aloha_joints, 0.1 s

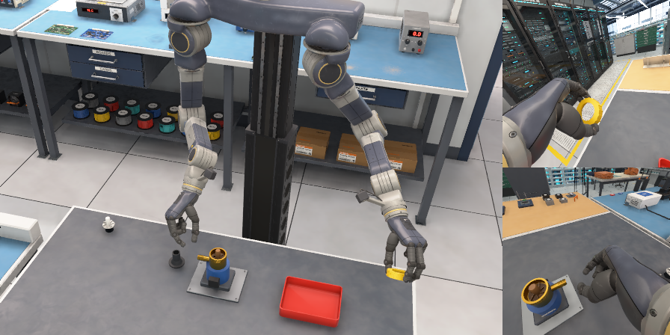R joints -84 0 50 94 -31 -55 92, 477 -15 116, 33 46 -82, 81 -59 0, 8, tips 15 30 123, 16 64 124, 7 43 73, -10 41 65, -21 39 59. L joints -55 -37 81 97 11 -26 51, 424 552 199, 56 10 -82, -51 -74 -43, 50, tips 15 -13 125, 24 -78 125, 6 -77 125, -10 -43 56, -22 -42 51. Torso joints 797. Base. Camera 1399 536 1167, -75 -30 -60, -40 92 4
[-0.964, -0.646, 1.410, 1.690, 0.200, -0.449, 0.892, 0.52, 0.015, -0.013, 0.125, 0.024, -0.078, 0.125, 0.006, -0.077, 0.125, -0.010, -0.043, 0.056, -0.022, -0.042, 0.051, -1.470, -0.006, 0.865, 1.648, -0.533, -0.956, 1.600, 0.09, 0.015, 0.030, 0.123, 0.016, 0.064, 0.124, 0.007, 0.043, 0.073, -0.010, 0.041, 0.065, -0.021, 0.039, 0.059, 0.797, 0.000, 0.000, 0.000]

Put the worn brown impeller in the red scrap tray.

[-0.964, -0.646, 1.410, 1.690, 0.200, -0.450, 0.892, 0.37, 0.016, -0.032, 0.122, 0.023, -0.069, 0.124, 0.006, -0.068, 0.123, -0.011, -0.043, 0.055, -0.021, -0.041, 0.051, -1.445, 0.121, 0.853, 1.657, -0.523, -0.977, 1.448, 0.05, 0.016, 0.035, 0.122, 0.017, 0.059, 0.123, 0.007, 0.043, 0.072, -0.010, 0.041, 0.064, -0.021, 0.039, 0.058, 0.797, 0.000, 0.000, 0.000]
